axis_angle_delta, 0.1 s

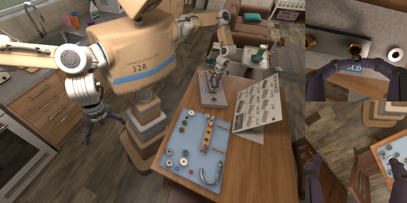R 296 -336 1163, 0 0 -100, 0 100 0, 126, tips 0 -74 146, 0 74 147. L 188 527 843, 0 0 -100, 89 -46 0, 13, tips 0 16 130, 0 -14 130. Base. Camera 633 -340 1663, -55 36 -76, 57 82 -2

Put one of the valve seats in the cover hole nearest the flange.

right position: 0.0 0.0 0.0; thumb: 0.0 0.0 0.0; index: 0.0 0.0 0.0
left position: 0.2 0.8 -0.7; gripper: 0.0; thumb: 0.0 -0.6 -0.3; index: 0.0 0.8 -0.4
base: 0.0 0.0 0.0
